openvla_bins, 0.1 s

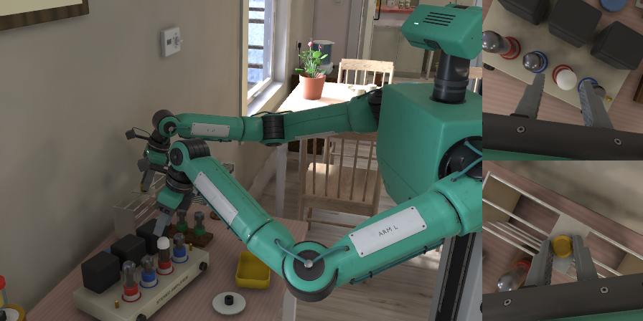R -301 75 1527, -35 90 26, -32 -37 87, 24. L -190 158 1184, -36 82 45, 25 -38 89, 43. Base. Camera 806, 1 -92 -40

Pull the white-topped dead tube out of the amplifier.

128 128 128 128 128 128 0 127 128 128 128 128 128 99 128 128 128
